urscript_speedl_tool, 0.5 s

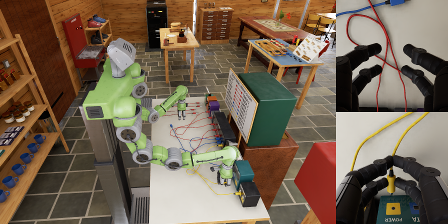R 302 1065 762, -5 100 0, -4 0 100, 0, tips 18 -2 147, 18 6 148, -18 10 145, -18 -13 145. L 86 1015 1368, 0 100 0, -6 0 100, 30, tips 18 23 147, 18 -23 147, -18 -23 147, -18 23 147. Base. Camera 1918, -1 57 82, 100 3 0

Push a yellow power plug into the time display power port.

speedl(in_tool([-0.010, -0.001, 0.011, 0.00, 0.00, 0.00]), a=5) # right
rq_move(255) # right
set_thumb([0.000, 0.000, 0.000]) # right
set_index([0.000, 0.000, 0.000]) # right
set_middle([0.000, 0.000, 0.000]) # right
set_ring([0.000, 0.000, 0.000]) # right
speedl(in_tool([0.001, 0.000, 0.000, 0.00, 0.00, 0.00]), a=5) # left
rq_move(194) # left
set_thumb([0.000, 0.000, 0.000]) # left
set_index([0.000, 0.000, 0.000]) # left
set_middle([0.000, 0.000, 0.000]) # left
set_ring([0.000, 0.000, 0.000]) # left
set_base([0.000, 0.000, 0.000])
